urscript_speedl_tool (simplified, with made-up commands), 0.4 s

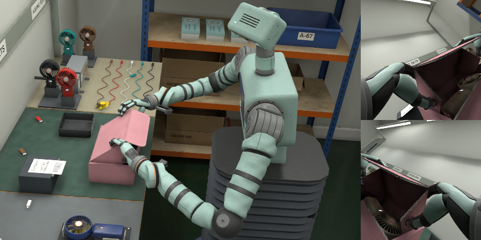R -133 1026 1612, -53 59 -61, -56 -78 -27, 58, tips 13 4 104, 18 75 105, 3 74 105. L -140 1026 1396, -49 59 64, 54 79 -30, 58, tips 13 -4 104, 17 -75 105, 3 -74 105. Base. Camera 1162, 4 53 85, 100 -7 0

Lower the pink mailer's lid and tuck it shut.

right: speedl(in_tool([0.002, -0.007, 0.002, -0.05, -0.02, -0.04]), a=5)
right: rq_move(75)
right: set_thumb([-0.002, 0.000, 0.000])
right: set_index([0.002, -0.001, 0.001])
right: set_middle([0.000, 0.000, 0.000])
left: speedl(in_tool([0.002, 0.008, 0.003, 0.05, -0.02, 0.04]), a=5)
left: rq_move(73)
left: set_thumb([-0.002, 0.001, 0.000])
left: set_index([0.000, 0.000, 0.000])
left: set_middle([0.000, 0.000, 0.000])
set_base([0.000, 0.000, 0.000])
